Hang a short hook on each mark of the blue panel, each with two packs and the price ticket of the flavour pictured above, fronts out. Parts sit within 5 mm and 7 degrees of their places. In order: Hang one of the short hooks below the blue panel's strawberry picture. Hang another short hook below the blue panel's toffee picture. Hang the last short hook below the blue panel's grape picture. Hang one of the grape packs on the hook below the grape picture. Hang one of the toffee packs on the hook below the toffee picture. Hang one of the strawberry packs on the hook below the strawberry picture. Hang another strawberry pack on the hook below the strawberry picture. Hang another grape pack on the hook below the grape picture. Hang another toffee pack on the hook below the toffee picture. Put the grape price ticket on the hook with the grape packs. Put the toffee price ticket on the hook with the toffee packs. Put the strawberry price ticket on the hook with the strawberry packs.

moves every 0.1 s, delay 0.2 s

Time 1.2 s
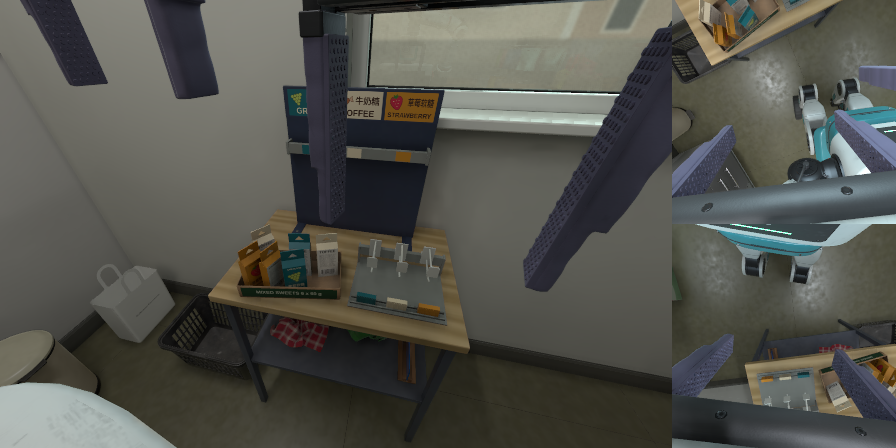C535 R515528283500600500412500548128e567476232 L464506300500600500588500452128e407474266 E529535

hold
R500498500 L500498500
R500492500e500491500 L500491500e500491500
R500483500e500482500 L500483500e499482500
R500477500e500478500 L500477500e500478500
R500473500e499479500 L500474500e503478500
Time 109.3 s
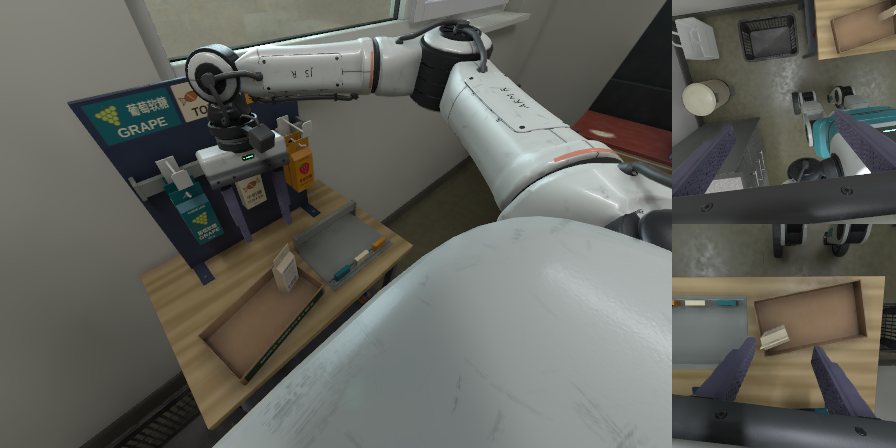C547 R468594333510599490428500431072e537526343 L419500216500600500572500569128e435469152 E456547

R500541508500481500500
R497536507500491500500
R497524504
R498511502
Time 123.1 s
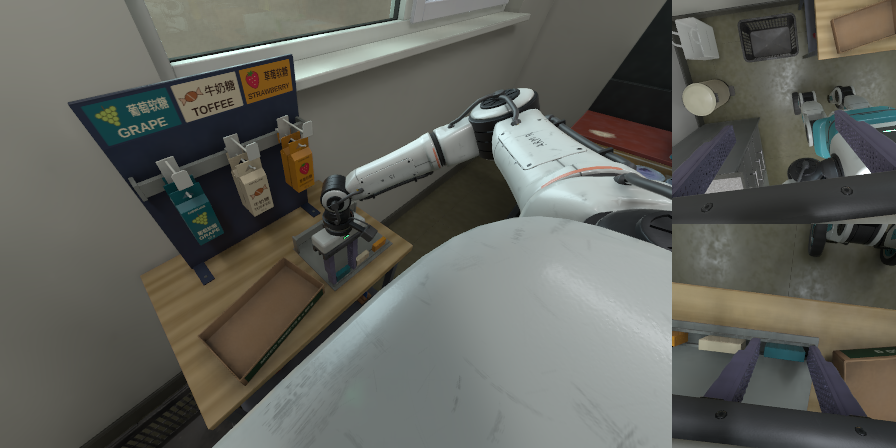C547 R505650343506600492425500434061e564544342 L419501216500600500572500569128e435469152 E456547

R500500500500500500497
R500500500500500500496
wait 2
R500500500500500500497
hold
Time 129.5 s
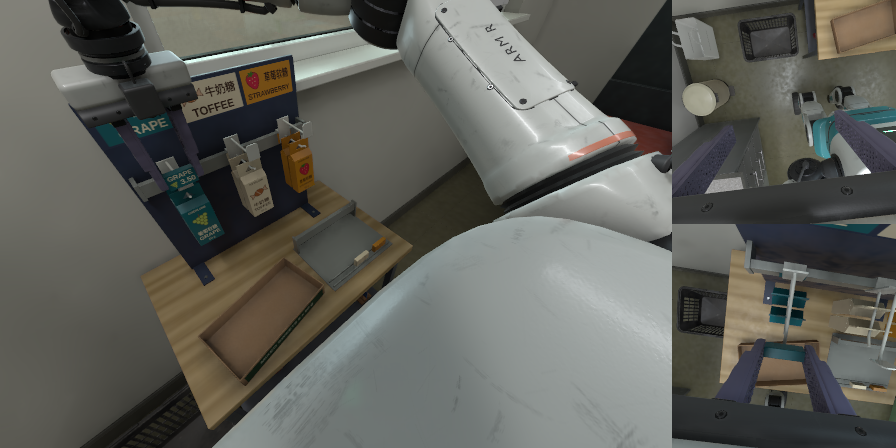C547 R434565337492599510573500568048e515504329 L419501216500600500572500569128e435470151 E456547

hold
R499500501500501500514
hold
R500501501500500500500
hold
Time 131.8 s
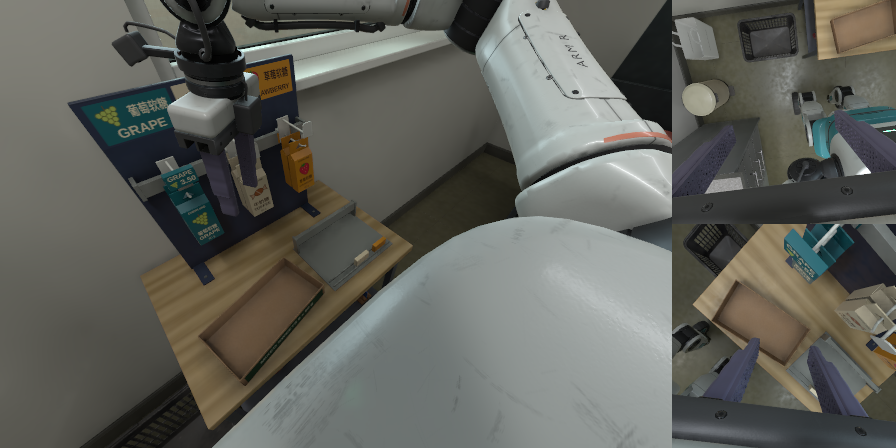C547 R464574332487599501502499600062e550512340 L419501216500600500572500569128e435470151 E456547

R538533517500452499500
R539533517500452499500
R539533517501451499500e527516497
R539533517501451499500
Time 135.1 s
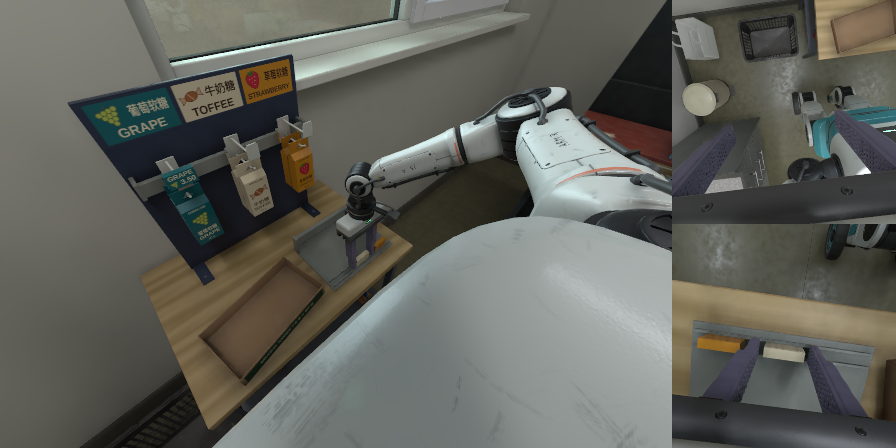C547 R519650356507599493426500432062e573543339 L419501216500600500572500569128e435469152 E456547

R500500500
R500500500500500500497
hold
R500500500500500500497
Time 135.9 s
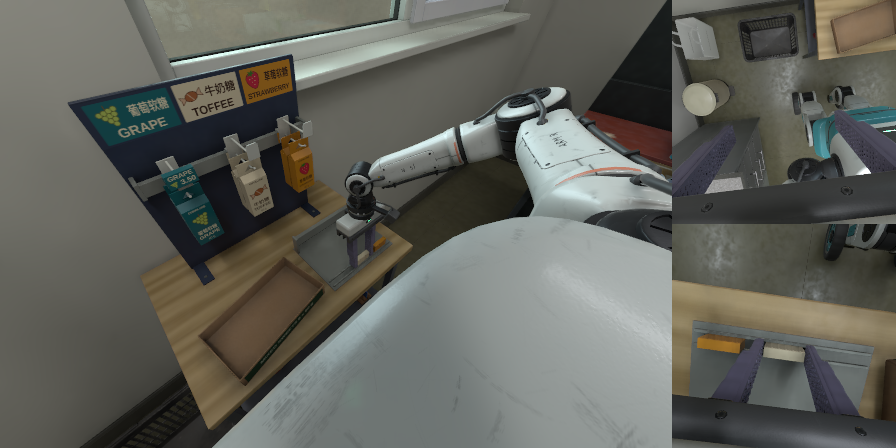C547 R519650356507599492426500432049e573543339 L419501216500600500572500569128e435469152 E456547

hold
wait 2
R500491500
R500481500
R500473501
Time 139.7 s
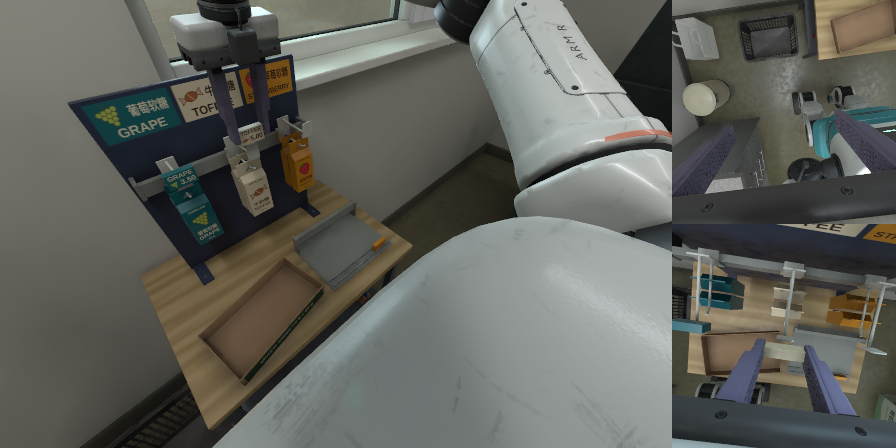C547 R460557359491599510574500568048e538505337 L419501216500600500572500569128e435469152 E456547

R499510501
R500511500
R499511501
R500511501
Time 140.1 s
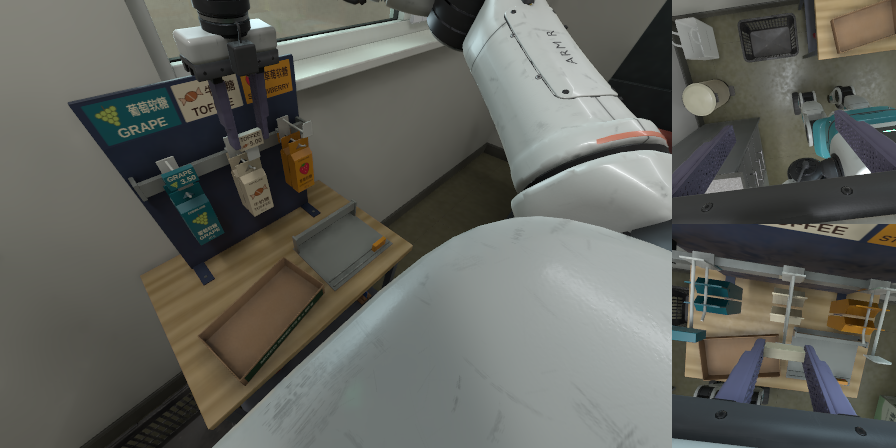C547 R459561360491599510574500568048e538507338 L419501216500600500572500569128e435469152 E456547

R500510501
hold
R499502500
hold
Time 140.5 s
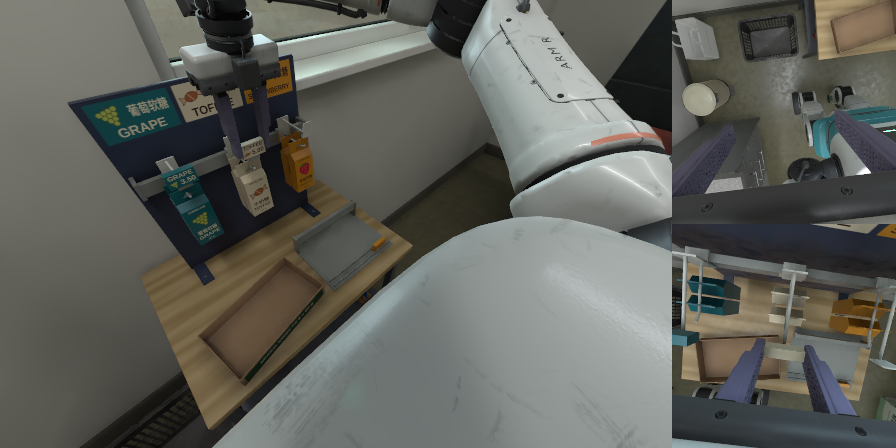C547 R459565360491599510574500568048e538508338 L419501216500600500572500569128e435469152 E456547

hold
R500500500500500500514
hold
hold
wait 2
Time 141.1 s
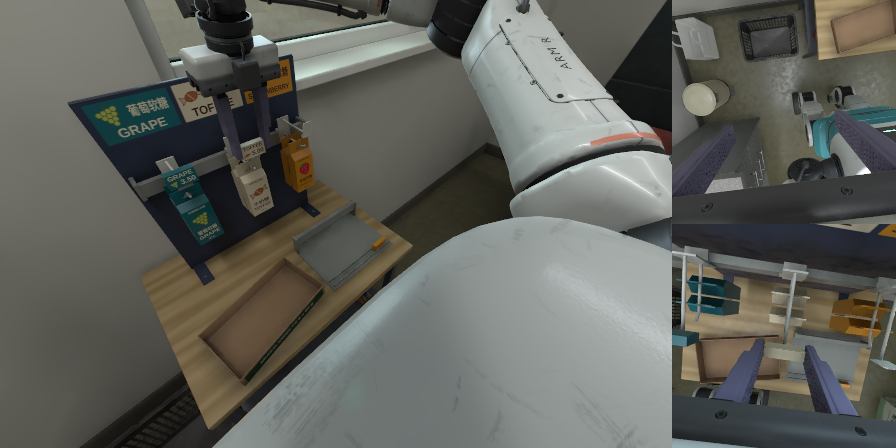C547 R459565360491599510574500568062e538508338 L419501216500600500572500569128e435469152 E456547

hold
R501493500
R502485498
R505482494
R509485490e509490497
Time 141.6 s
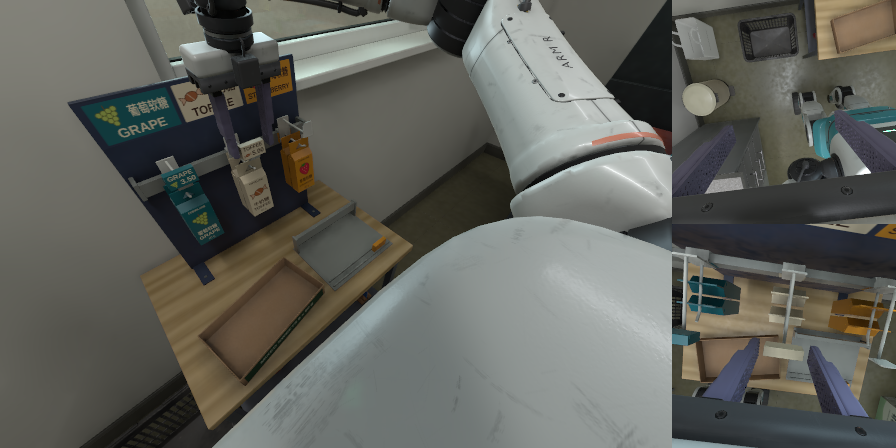C547 R460562359491599510574500568062e538507338 L419501216500600500572500569128e435469151 E456547

R517490482500499500500
R524497476500497500500
R532508480499486500500
R536518487499473499500
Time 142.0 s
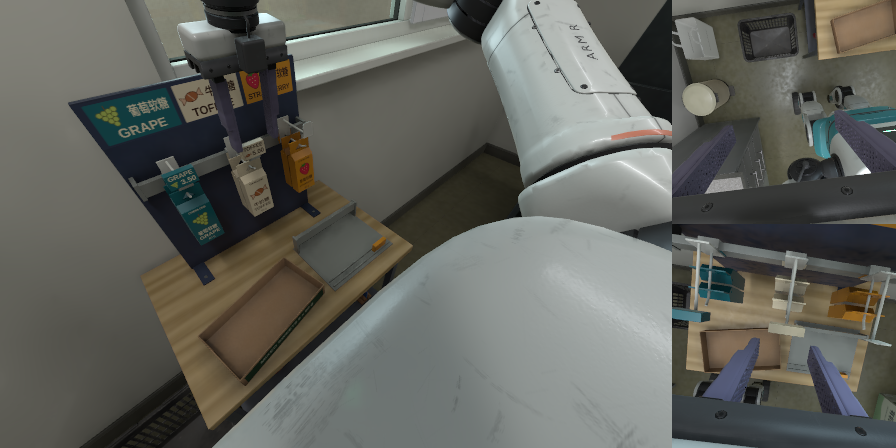C547 R466558352490599510572500569062e547505338 L419501216500600500572500569128e435469152 E456547

R535527498499462499500
R533531506499455499500
R532534510499453499500e532524500
R532534511500452499500e528521498
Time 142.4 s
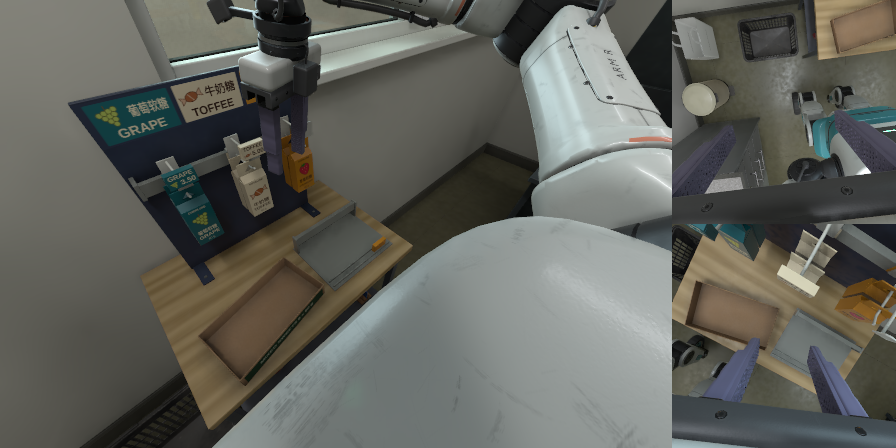C547 R481568350487599504528500596062e563514339 L419501216500600500572500569128e435470151 E456547

R532533511500452499500e525520497
R532533511500452499500e522518496
R532533511500452499500
R532533511501452500500
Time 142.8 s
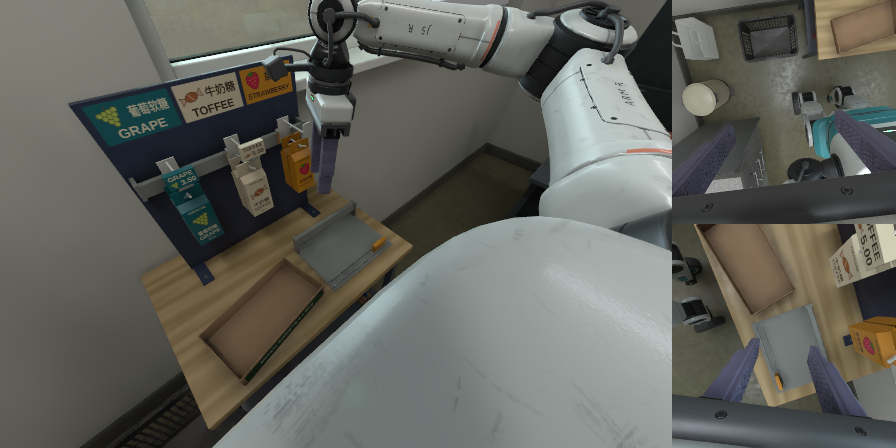C547 R495583355489599495458500591062e575523338 L419501216500600500572500569128e435470151 E456547

R533533511501452500500
R533533512501452499500
R533533512501452499500
R533533512500452500500
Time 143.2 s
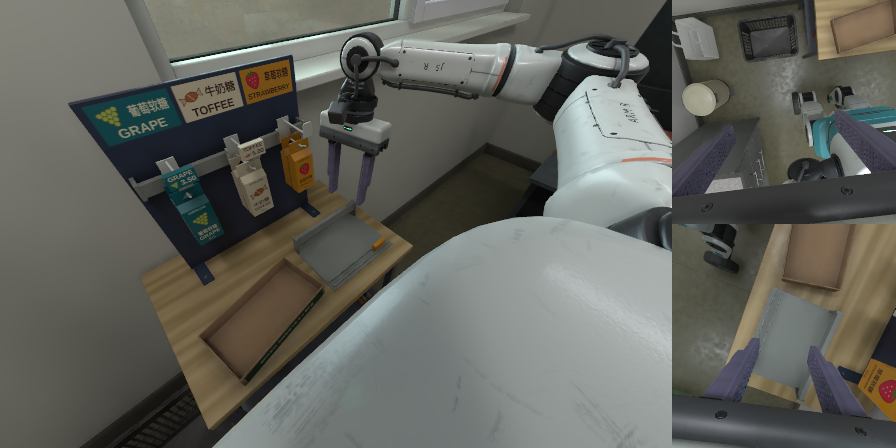C547 R510598360495599490408500540062e581530336 L419501216500600500572500569128e435470151 E456547

R533533513500452500500e509505495
R533533512501453500500
R530537512502455500500
R527543511501460500500
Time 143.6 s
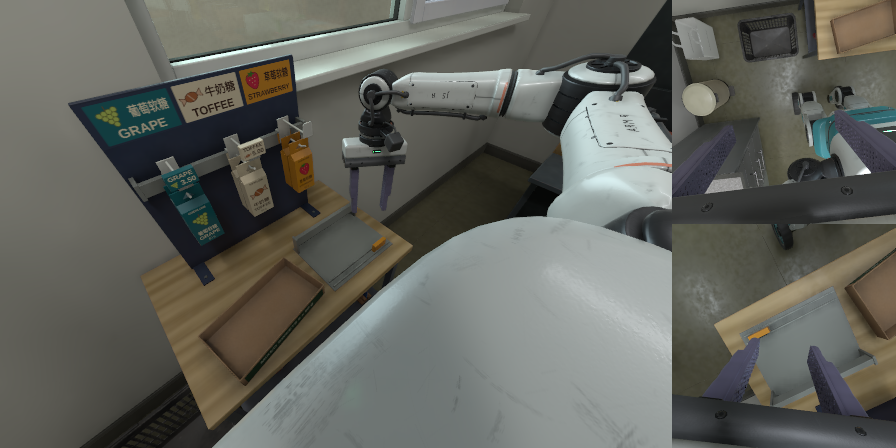C547 R524612365503599489404499470062e586533334 L419501216500600500572500569128e435470151 E456547

R519547508501473500500
R510546504501486500500
R503536501501494500500
R500523500500498500500
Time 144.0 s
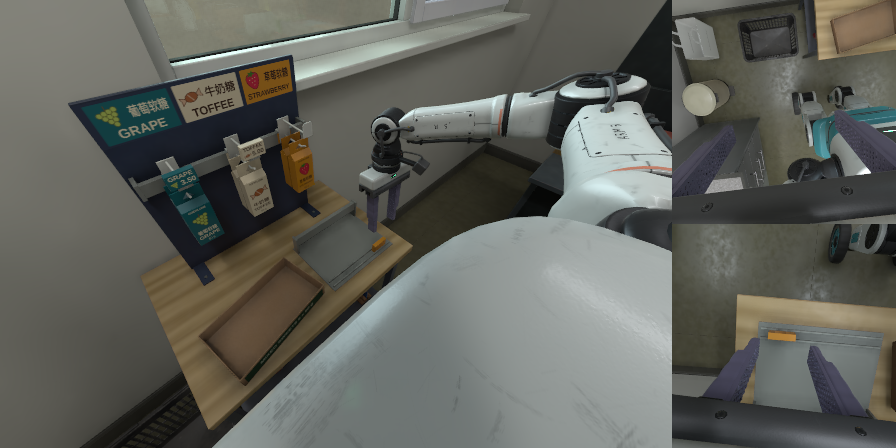C547 R533632369507599492425500434062e585537334 L419501216500600500572500569128e435470151 E456547

R499511501
R500503500
hold
R500499500
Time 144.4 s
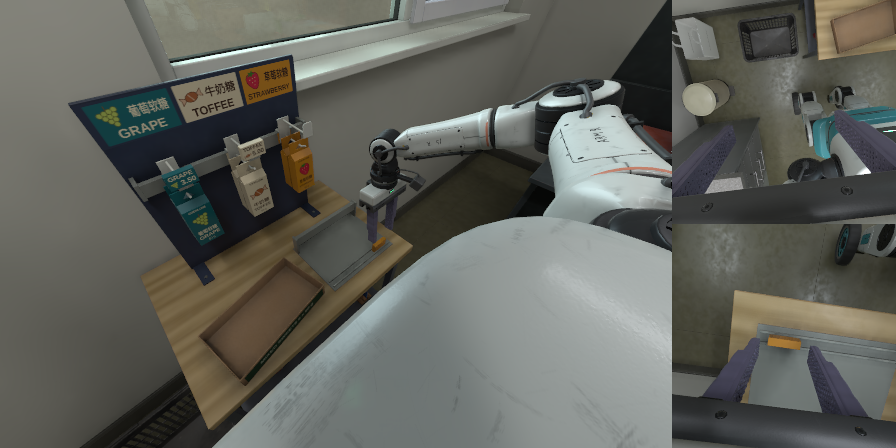C547 R533638369507599492426500432062e583539335 L419501216500600500572500569128e435470151 E456547

hold
hold
R500505500
R500511499
R500515499500501499500
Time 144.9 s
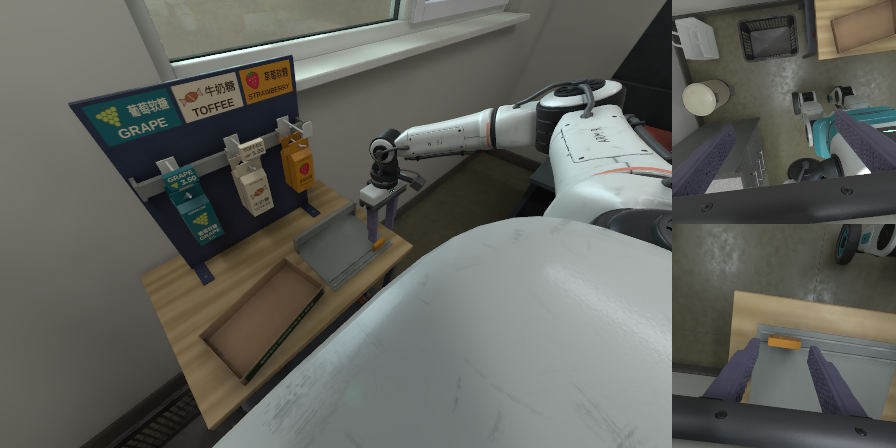C547 R533639369507599492426500432062e583539335 L419501216500600500572500569128e435470151 E456547

R500516499
R500516499e492501504
R501516500
R500514501
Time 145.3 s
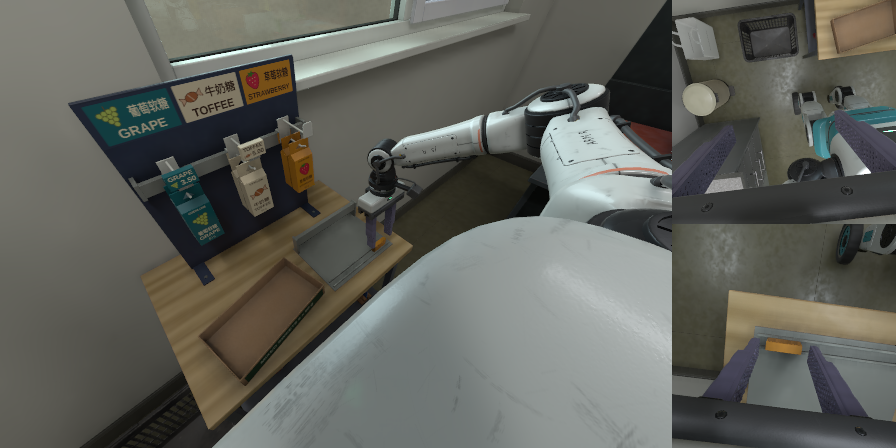C547 R533646368508599492426500433062e580540337 L419501216500600500572500569128e435470151 E456547

R500512500
R500507500
hold
hold
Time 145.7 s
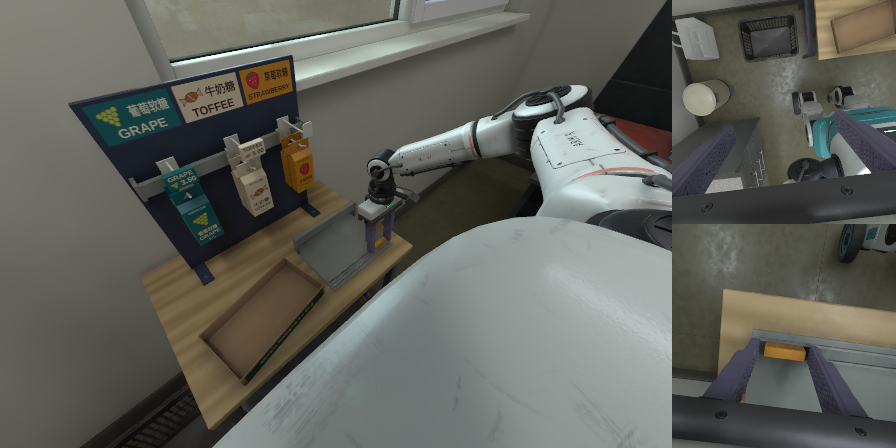C547 R533651369508599492426500433062e578542337 L419501216500600500572500569128e435470151 E456547

R500499500500500500497
R500500500500500500496
hold
R500500500
hold
R500500500500500500497
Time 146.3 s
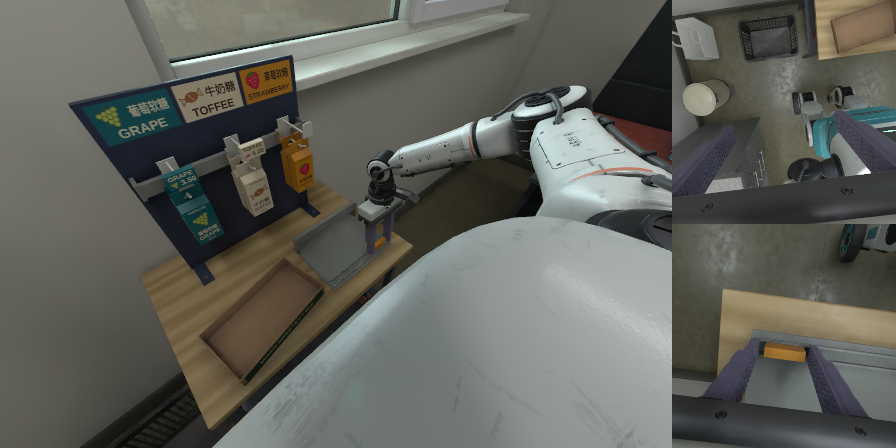C547 R533651369508599492426500433060e578542337 L419501216500600500572500569128e435470151 E456547

hold
R500500500500500500497
hold
R500500500500500500497
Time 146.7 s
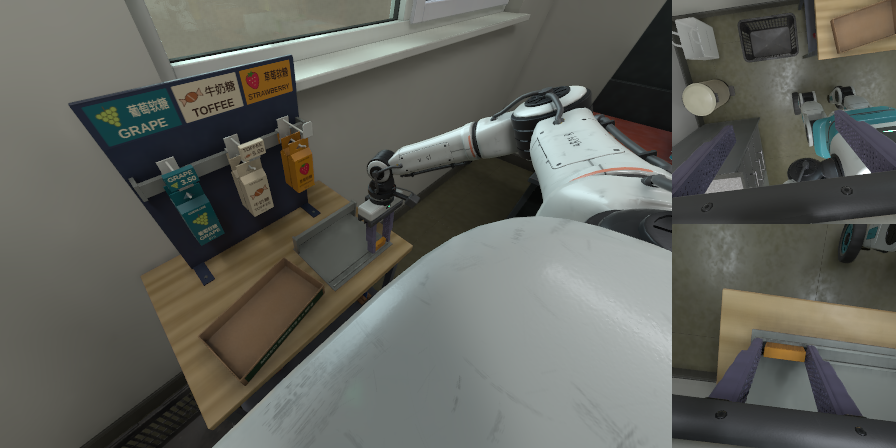C547 R533651369508599492426500433052e578542337 L419501216500600500572500569128e435470151 E456547

hold
R500500500500500500497
hold
hold
hold
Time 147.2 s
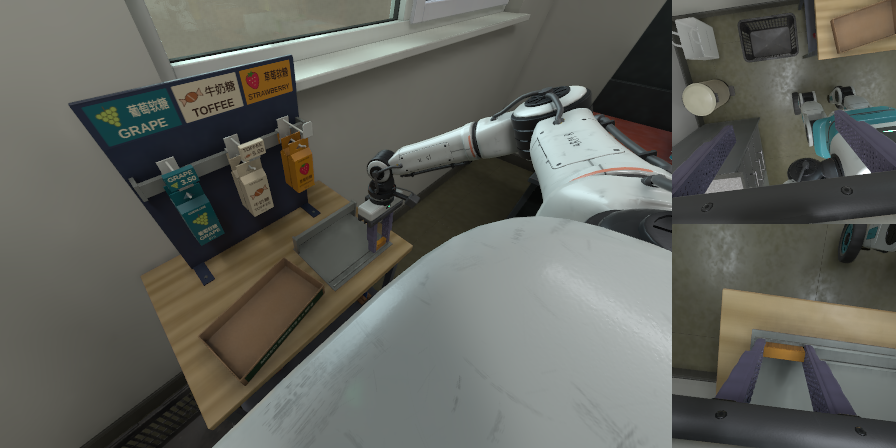C547 R533651369508599492426500433048e578542337 L419501216500600500572500569128e435470151 E456547

hold
R500491500
R500481500500500501500
R500473500
R500467499
R499458500500501500500
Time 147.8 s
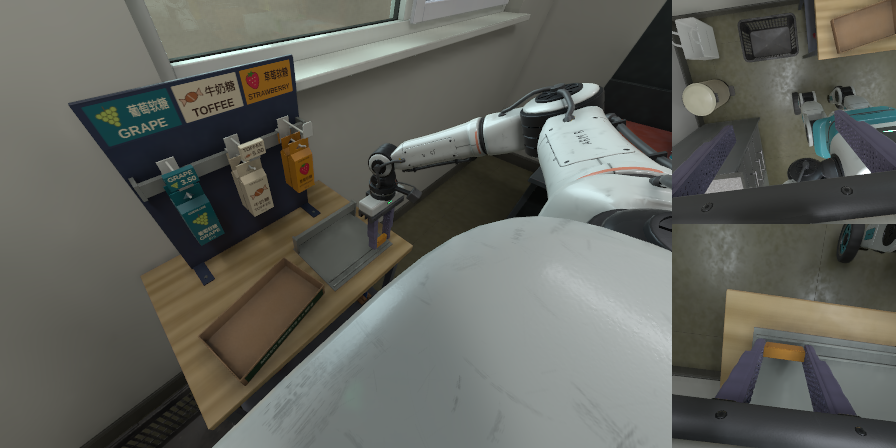C547 R533644369507599492426500433048e582540336 L419501216500600500572500569128e435470151 E456547

R498452500500505500500
R492449499500519500500
R486450499499534499500
R482456499498543499500
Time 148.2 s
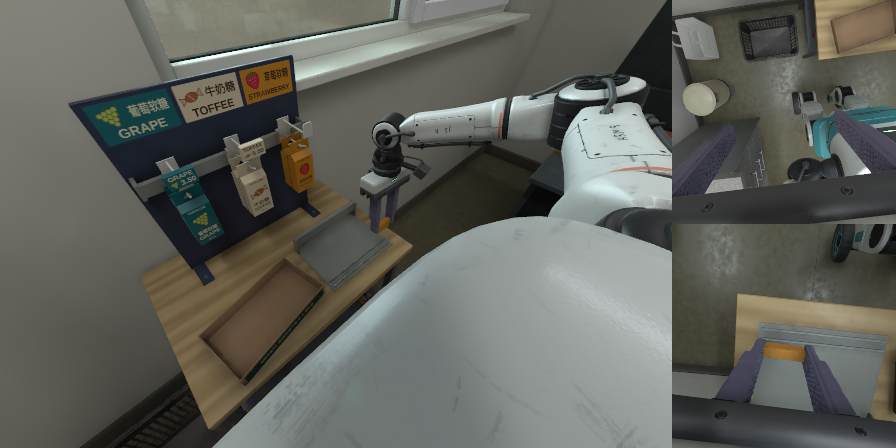C547 R531624368505600492418500443048e588536333 L419501216500600500572500569128e435470151 E456547

R480462499499548500500
R480464499499550500500e496490501
R480464499499550500500
R479464500499550500500
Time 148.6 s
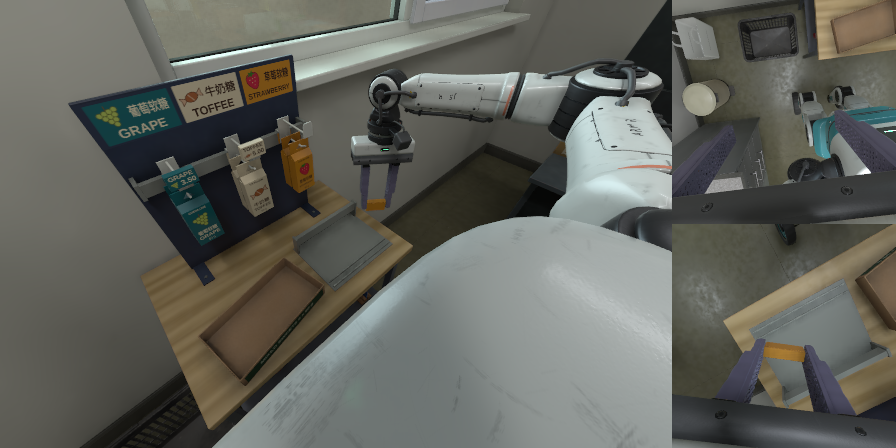C547 R523606368499599489400500509048e586532333 L419501216500600500572500569128e435470151 E456547

R480465500499550500500
R480464500499550501500
R480464500500549501500
R480464501500549500500e493486502
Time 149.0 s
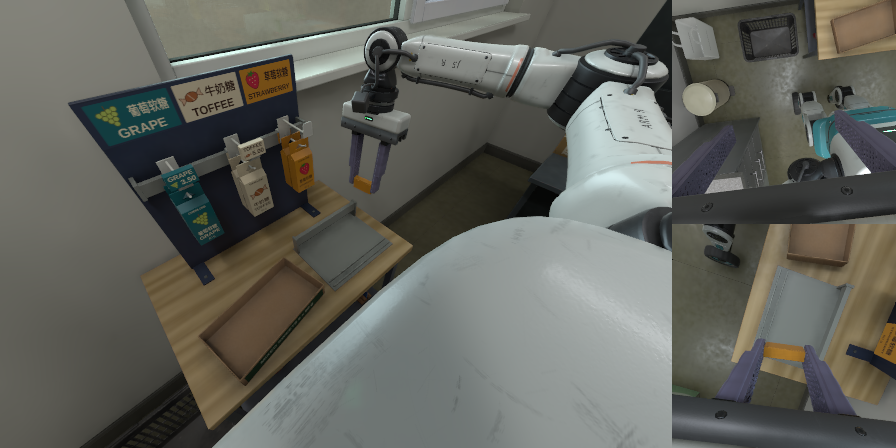C547 R514590368491599492433500575048e585529334 L419501216500600500572500569128e435469151 E456547

R480464501499550501500
R481464501499550501500
R482465501500550501500
R481465502500550500500
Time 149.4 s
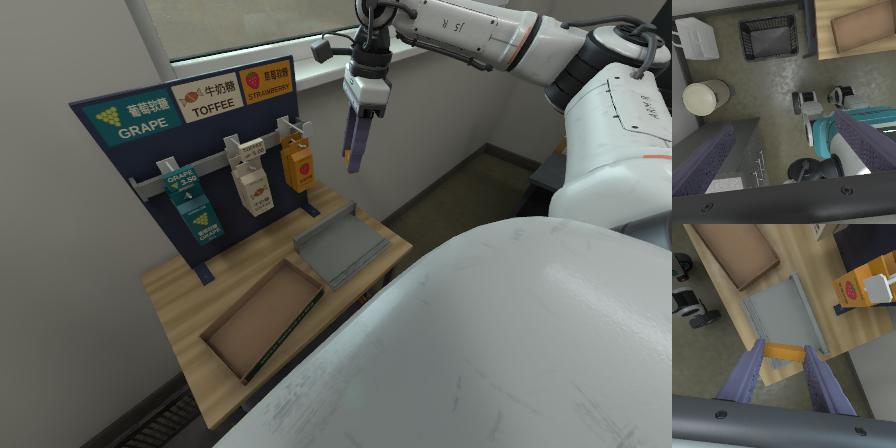C547 R506574368487599500501500600048e580523336 L419501216500600500572500569128e435470151 E456547

R480465504500548500500e477478504
R474471514500539501500e468476505
R470479524500527501500
R474488524500514500500
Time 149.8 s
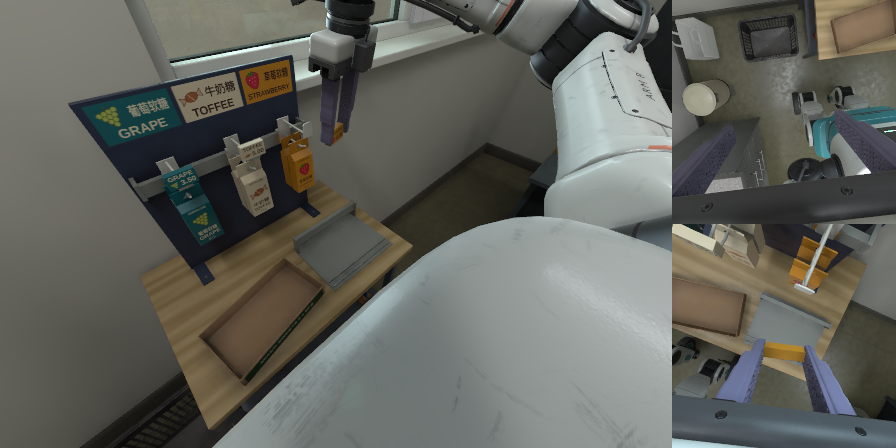C547 R496559371490599509564500577048e570515338 L419501216500600500572500569128e435470152 E456547

R482495518
R492500509501501500500
R498500503
hold
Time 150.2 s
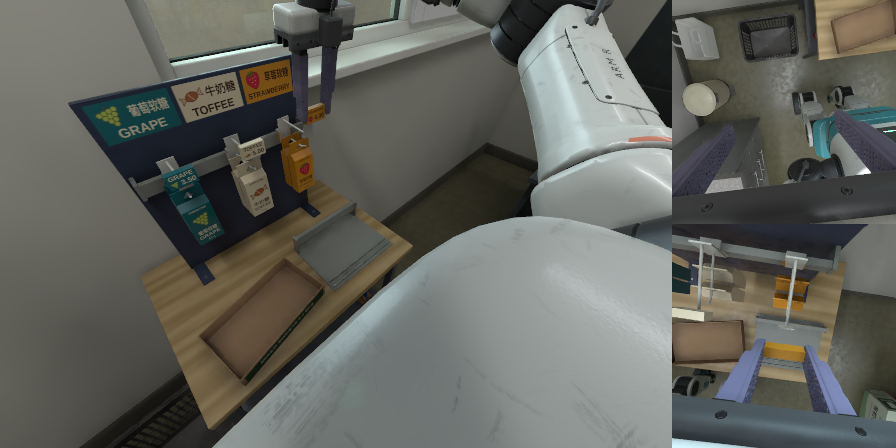C547 R488556379491599509574500568048e558511339 L419501216500600500572500569128e435470151 E456547

hold
R495501505
R491503510500499500500
R491506510
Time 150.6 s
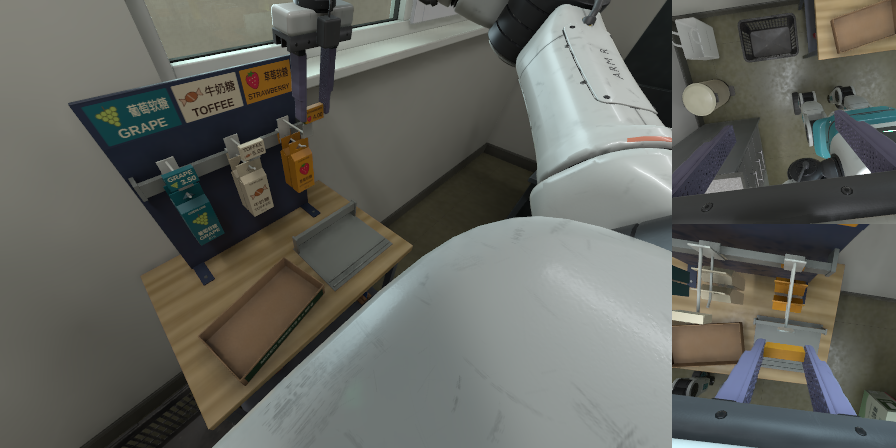C547 R487556380491599510574500568048e557511339 L419501216500600500572500569128e435470152 E456547

R493508507
R496509504
R498510502
R500512500
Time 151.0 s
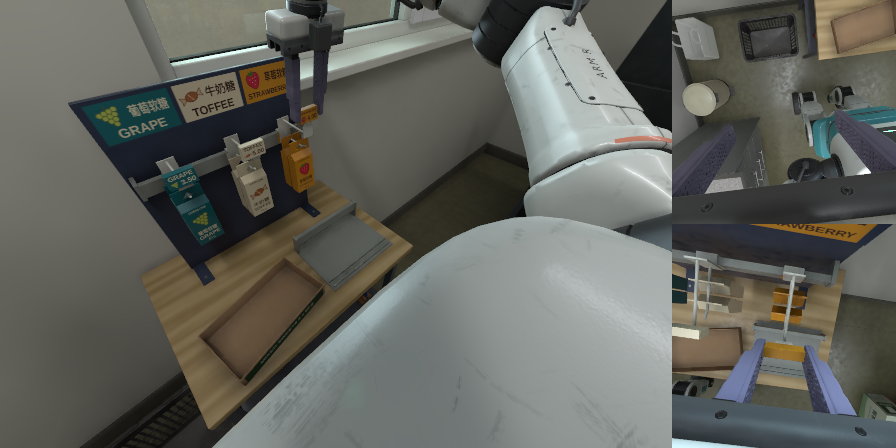C547 R484559383491599510573500568048e553512340 L419501216500600500572500569128e435470151 E456547

R499513501
R499512501
R500509500
R500506500
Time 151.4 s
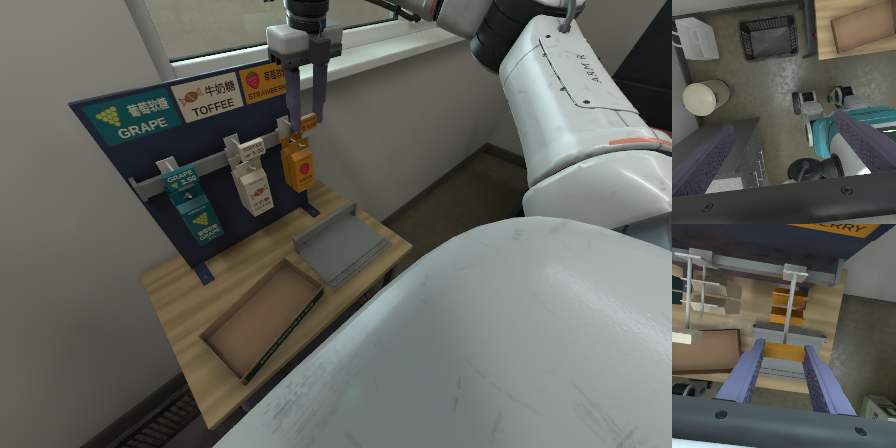C547 R484564383491599510573500568048e554514340 L419501216500600500572500569128e435470151 E456547

hold
hold
R499500501500500500514
hold
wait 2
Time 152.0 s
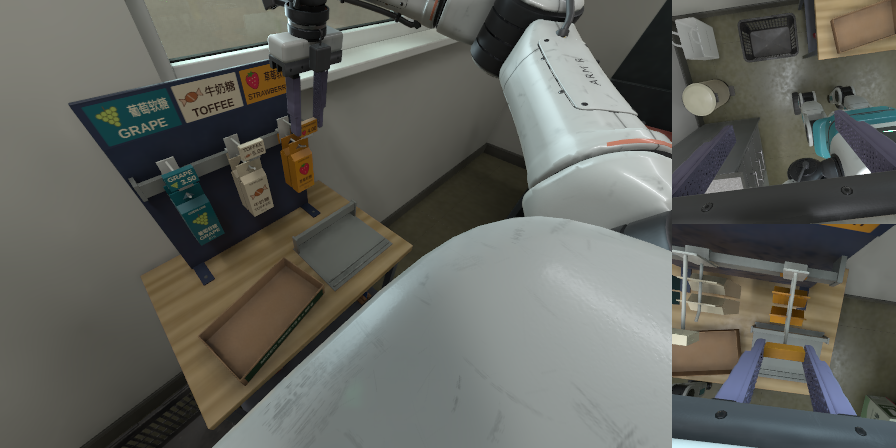C547 R484565383491599510573500568048e554514341 L419501216500600500572500569128e435470152 E456547

hold
hold
hold
hold
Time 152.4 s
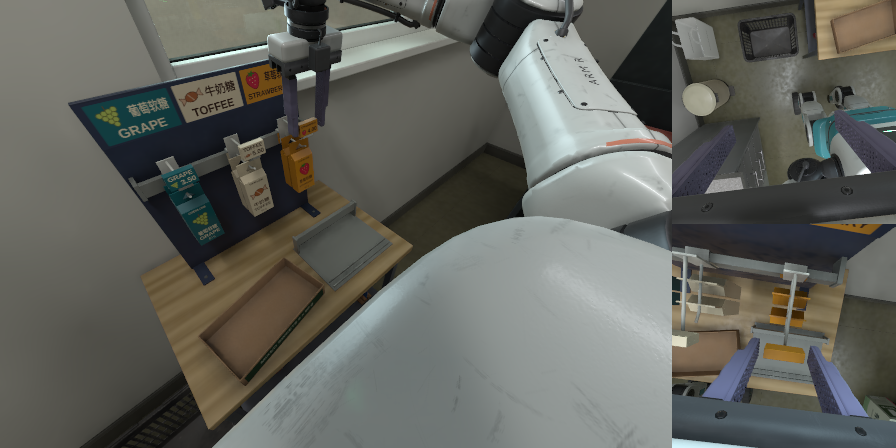C547 R484565383491599510573500568062e554514341 L419501216500600500572500569128e435470151 E456547

hold
hold
R501493499
R503485498
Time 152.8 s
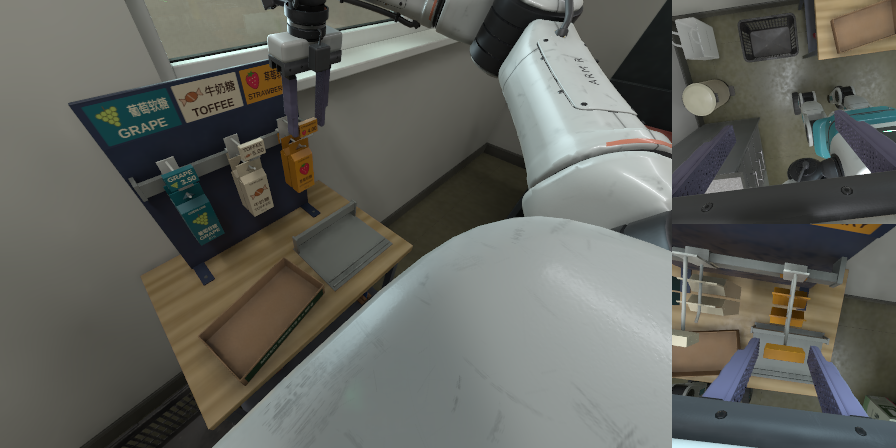C547 R484565383491599510573500568062e554514341 L419501216500600500572500569128e435470151 E456547

R505482494
R509485489
R517490482
R526496476
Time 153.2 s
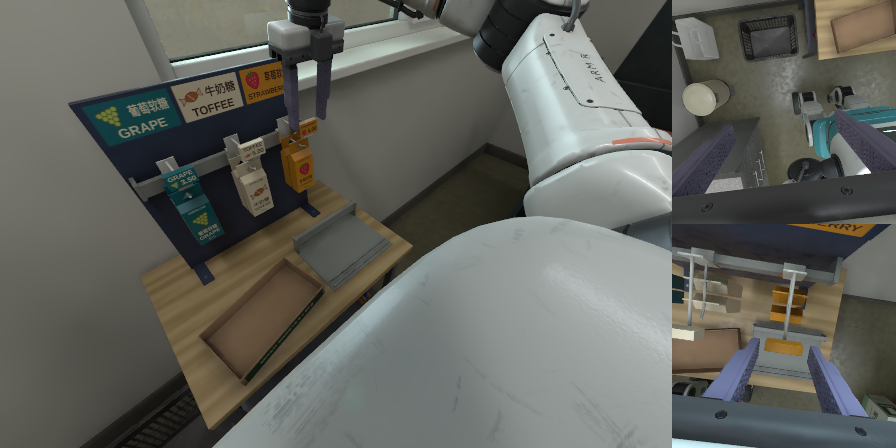C547 R486560381491599510573500568062e557512340 L419501216500600500572500569128e435470151 E456547

R535498477503500503500
R542499482506500506540
R545500491509500509540
R543501499510500510540
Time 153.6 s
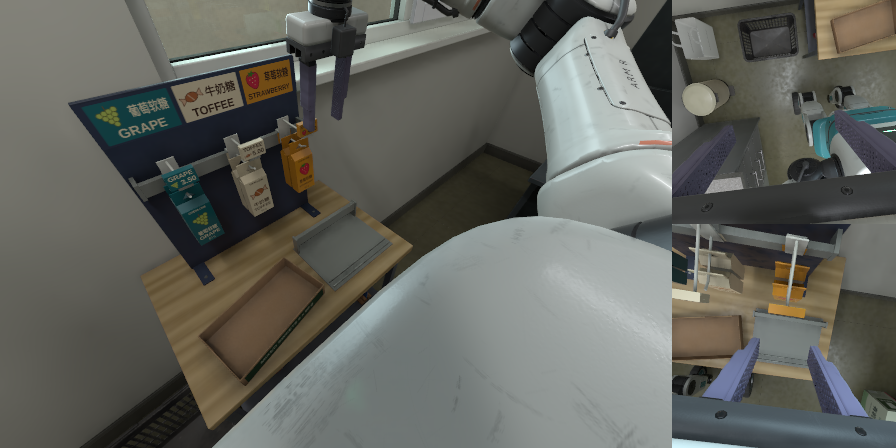C547 R498558372488598514573499568062e576517336 L419501216500600500572500569128e435470151 E456547

R532501502508499508540
R520501502505500505540
R509500501502500502540
R502500500500500500526
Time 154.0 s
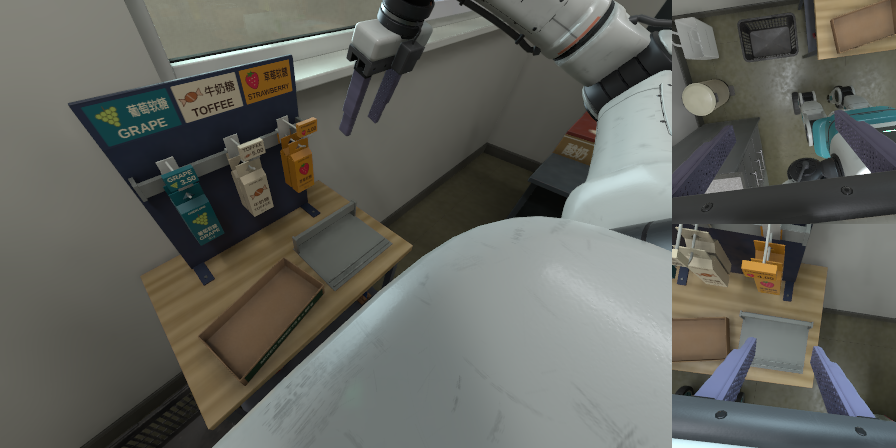C547 R514558371475593527573500569092e594528328 L419501216500600500572500569128e435470151 E456547

hold
hold
hold
hold
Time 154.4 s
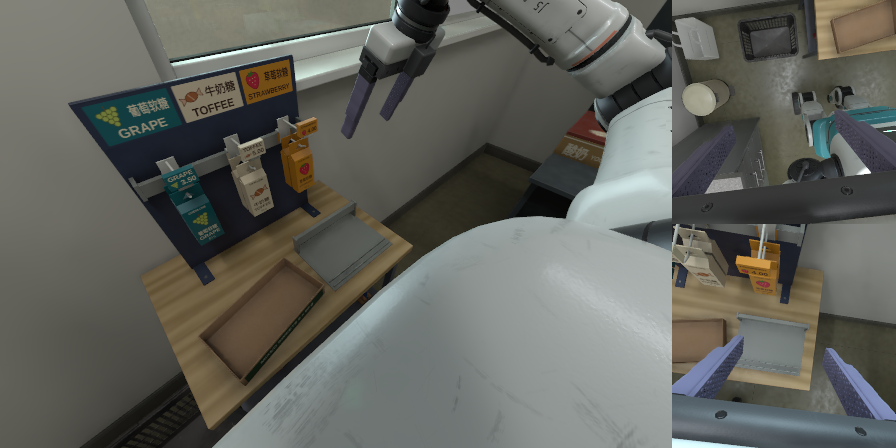C547 R515558371474593528573500568115e595529327 L419501216500600500572500569128e435470151 E456547

hold
hold
hold
hold
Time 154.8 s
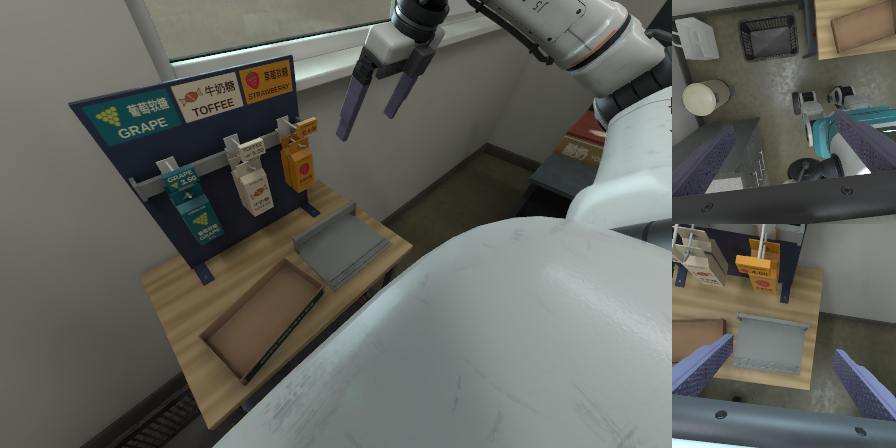C547 R515558371474593528573500568128e595529327 L419501216500600500572500569128e435470151 E456547

hold
hold
hold
hold
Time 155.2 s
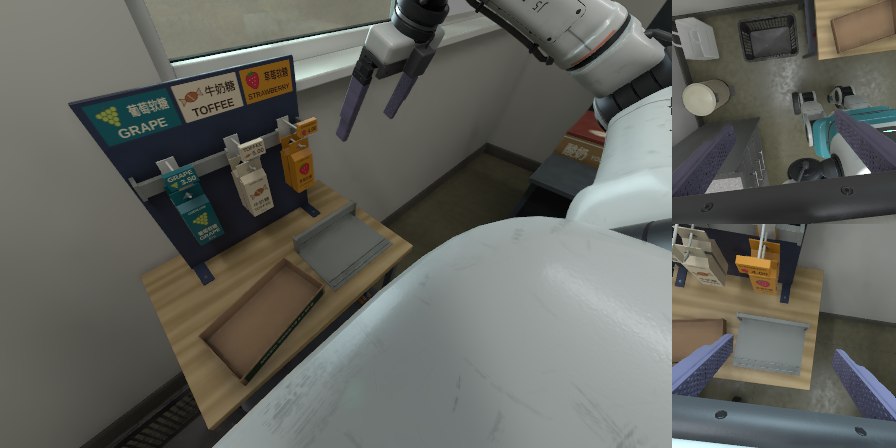C547 R515558371474593528573500568128e595529327 L419501216500600500572500569128e435470151 E456547

hold
hold
hold
hold
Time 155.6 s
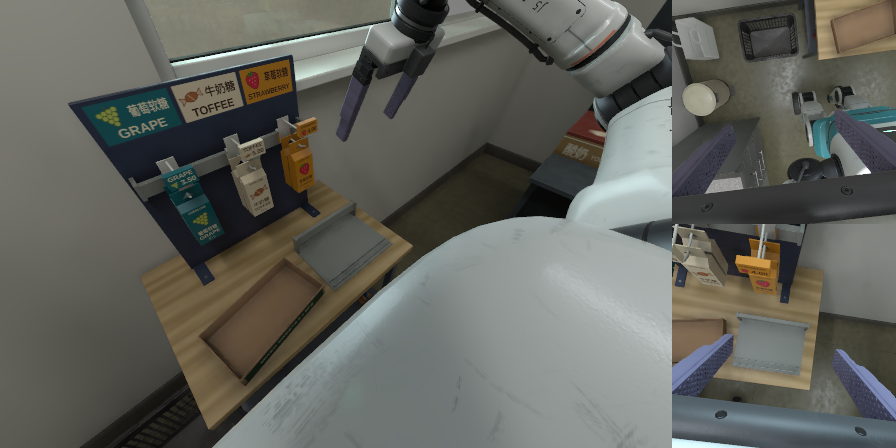C547 R515558371474593528573500568128e595529327 L419501216500600500572500569128e435470151 E456547

done
